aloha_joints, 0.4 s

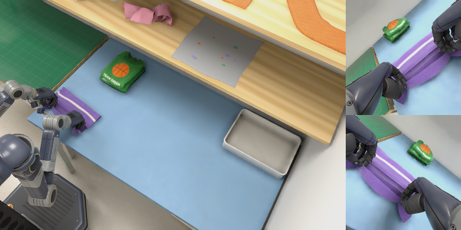R joints -20 -2 -7 115 -10 -79 25, 396 -64 825, -5 8 -100, 100 5 -4, 0, tips 15 45 121, 16 60 125, 3 55 124, -12 52 122, -28 54 109. L joints 48 -2 -60 114 4 -78 0, 415 101 826, -6 -7 -100, -97 23 4, 0, tips 14 -46 121, 18 -61 125, 4 -57 124, -12 -54 122, -28 -56 110. Torso joints 579. Base. Camera -28 -826 2224, 46 24 -86, 54 -84 6
[0.845, -0.029, -1.047, 1.986, 0.065, -1.364, 0.001, 0.00, 0.014, -0.046, 0.121, 0.018, -0.061, 0.125, 0.004, -0.057, 0.124, -0.012, -0.054, 0.122, -0.028, -0.056, 0.110, -0.344, -0.036, -0.130, 2.004, -0.183, -1.385, 0.434, 0.00, 0.015, 0.045, 0.121, 0.016, 0.060, 0.125, 0.003, 0.055, 0.124, -0.012, 0.052, 0.122, -0.028, 0.054, 0.109, 0.579, 0.000, 0.000, 0.000]

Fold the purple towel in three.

[0.760, 0.234, -1.081, 1.948, 0.209, -1.517, 0.217, 0.00, 0.020, -0.071, 0.106, 0.020, -0.040, 0.117, 0.005, -0.049, 0.121, -0.012, -0.055, 0.122, -0.027, -0.057, 0.110, -0.322, 0.099, -0.108, 1.972, -0.119, -1.563, 0.385, 0.00, 0.019, 0.071, 0.107, 0.019, 0.039, 0.117, 0.004, 0.046, 0.120, -0.012, 0.051, 0.122, -0.027, 0.053, 0.109, 0.580, 0.000, 0.000, 0.000]
